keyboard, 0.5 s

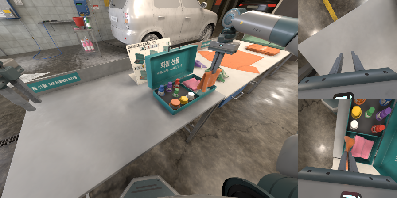R 402 317 564, 5 100 -6, -57 8 82, 6. L -480 308 277, 0 100 0, -22 0 98, 34. Base. Head -7 45. Camera 1350, 0 71 71, 100 0 0

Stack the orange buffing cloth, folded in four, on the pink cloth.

R> a8 r1 w13 k5 q3 l4 x1
